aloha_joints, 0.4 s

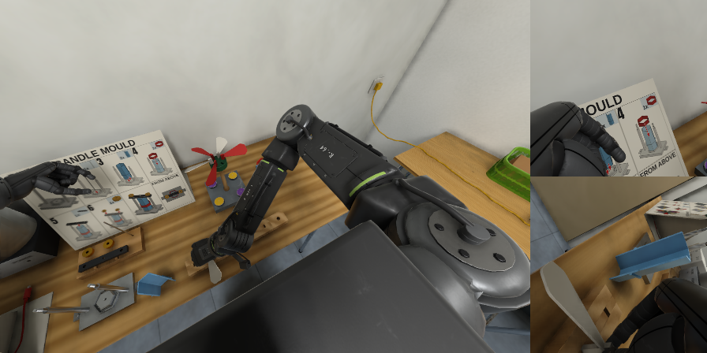R joints 81 14 -130 120 7 -44 52, 321 66 58, 36 1 -93, -4 100 0, 0, tips 12 34 105, 13 47 106, 6 37 55, -8 34 50, -18 34 45. L joints 45 66 -38 104 94 -53 22, 536 243 293, -6 -57 -82, -98 21 -7, 16, tips 13 -19 105, 13 -60 106, 5 -36 62, -9 -33 56, -18 -33 50. Torso joints 793. Base. Head -27 54. Camera 119 -32 654, 53 -28 -81, -46 -89 0
[0.785, 1.148, -0.669, 1.807, 1.643, -0.928, 0.392, 0.20, 0.013, -0.019, 0.105, 0.013, -0.060, 0.106, 0.005, -0.036, 0.062, -0.009, -0.033, 0.056, -0.018, -0.033, 0.050, 1.409, 0.238, -2.270, 2.095, 0.126, -0.760, 0.899, 0.00, 0.012, 0.034, 0.105, 0.013, 0.047, 0.106, 0.006, 0.037, 0.055, -0.008, 0.034, 0.050, -0.018, 0.034, 0.045, 0.793, 0.000, 0.000, 0.000, -0.480, 0.935]

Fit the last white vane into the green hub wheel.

[0.785, 1.148, -0.669, 1.808, 1.643, -0.928, 0.394, 0.20, 0.014, -0.019, 0.105, 0.012, -0.059, 0.106, 0.005, -0.036, 0.062, -0.009, -0.033, 0.056, -0.018, -0.032, 0.050, 1.667, 0.298, -2.299, 2.258, 0.294, -0.728, 0.870, 0.00, 0.013, 0.043, 0.102, 0.014, 0.039, 0.103, 0.006, 0.037, 0.055, -0.009, 0.035, 0.049, -0.018, 0.035, 0.044, 0.793, 0.000, 0.000, 0.000, -0.479, 0.935]
